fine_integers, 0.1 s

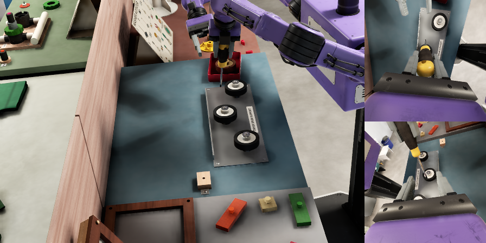R 424 -245 223, -1 86 -52, 99 -6 -12, 56. L 408 -119 270, 2 -32 -95, -96 26 -10, 35. Base. Camera 819 1413 1123, -13 -81 -57, -97 23 -10
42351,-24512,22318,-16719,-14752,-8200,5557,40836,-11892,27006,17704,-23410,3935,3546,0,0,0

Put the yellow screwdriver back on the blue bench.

42127,-22459,23638,-14459,-14913,-9065,5557,40625,-12009,26763,18808,-21447,5145,2489,7,0,-1
